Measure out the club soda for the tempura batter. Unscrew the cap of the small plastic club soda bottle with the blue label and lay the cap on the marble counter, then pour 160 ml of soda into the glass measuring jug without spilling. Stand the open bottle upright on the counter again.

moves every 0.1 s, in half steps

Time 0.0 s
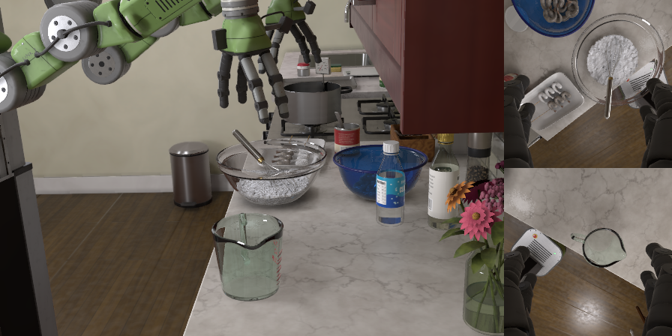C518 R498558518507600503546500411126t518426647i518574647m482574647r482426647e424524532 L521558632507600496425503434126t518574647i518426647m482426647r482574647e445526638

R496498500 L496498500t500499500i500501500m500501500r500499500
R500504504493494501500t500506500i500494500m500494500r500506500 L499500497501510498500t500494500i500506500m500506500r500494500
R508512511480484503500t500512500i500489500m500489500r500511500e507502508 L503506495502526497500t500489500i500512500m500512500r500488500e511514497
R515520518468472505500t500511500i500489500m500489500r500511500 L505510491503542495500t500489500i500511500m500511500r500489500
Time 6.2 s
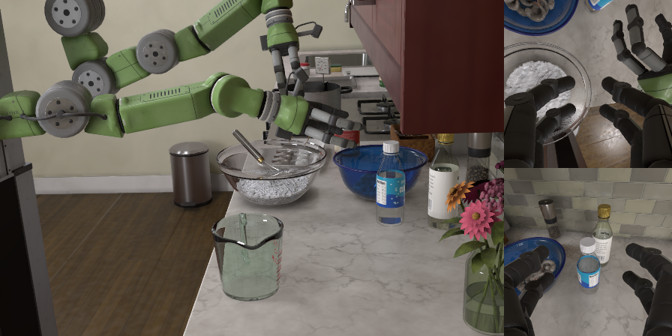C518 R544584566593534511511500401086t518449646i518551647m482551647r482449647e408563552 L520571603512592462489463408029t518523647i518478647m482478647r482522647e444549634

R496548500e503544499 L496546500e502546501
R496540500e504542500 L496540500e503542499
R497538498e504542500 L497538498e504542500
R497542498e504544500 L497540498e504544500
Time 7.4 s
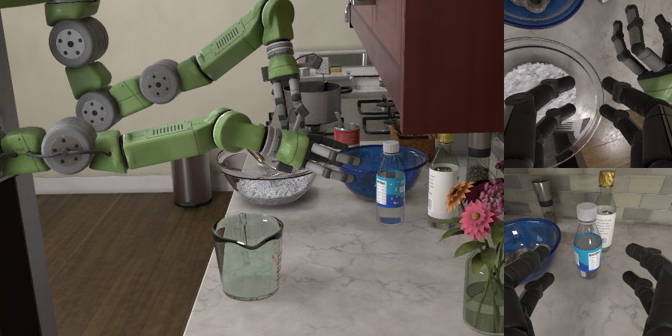C518 R544600566593534511511500401086t518449646i518551647m482551647r482449647e408580552 L519586603512592462489463408029t518523647i518478647m482478647r482522647e444565634

R534528505t500506500i500495500m500495500r500505500e539506503 Le503498499
R552540506t500517499i500477498m500477498r500523498
R562546507t500501500i500497500m500497500r500502500
R556536506t500510499i500484498m500484498r500516498
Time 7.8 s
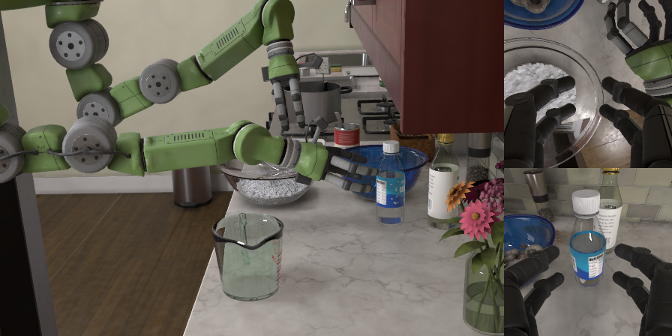C518 R555608568593534511511500401061t518461646i518537646m482537646r482462646e420579553 L520586603512592462489463408029t518523647i518478647m482478647r482522647e444565634

R541526504t500493500i500509500m500509500r500491500 L496500500
R530518503
R524514502t500492501
R520510502
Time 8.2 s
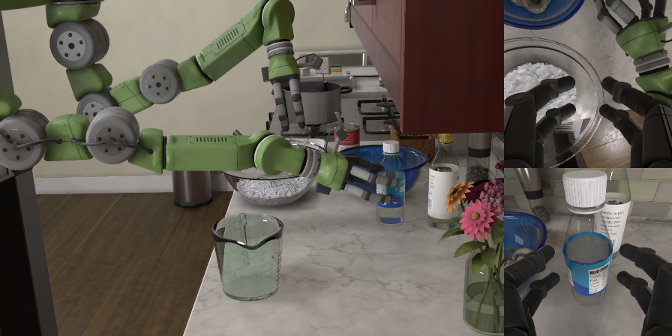C518 R563613569593534511512500401072t518455646i518544646m482544646r482456646e430576554 L519586603512592462489463408029t518523647i518478647m482478647r482522647e443565634

R515508502500502500500
R506504501
hold
hold
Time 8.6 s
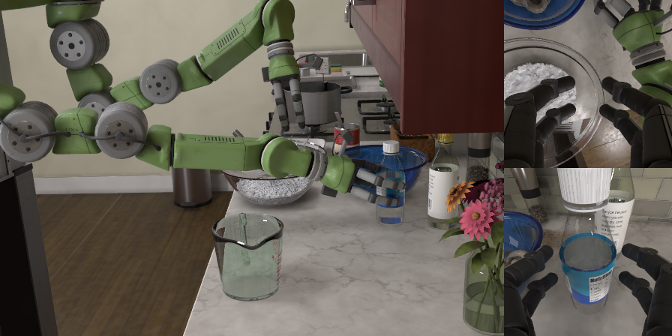C518 R567615569593534510511500401077t518453647i518546646m482546646r482454646e433574555 L520587603512592462489463408029t518523647i518478647m482478647r482522647e443565634

hold
R497498498
Rt500503499i500497500m500497500r500503500
Rt500505499i500495500m500495500r500505500
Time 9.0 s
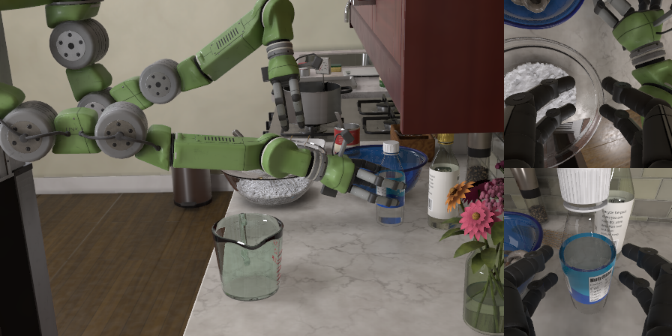C518 R567615569593534510511500401075t518454647i518546646m482546646r482454646e433574555 L519586603512592462489463408029t518523647i518478647m482478647r482522647e443565634

Rt500505500i500495500m500495500r500505500
Rt500505500i500495500m500495500r500505500
Rt500505500i500495500m500495500r500505500
Rt500505500i500495500m500495500r500505500
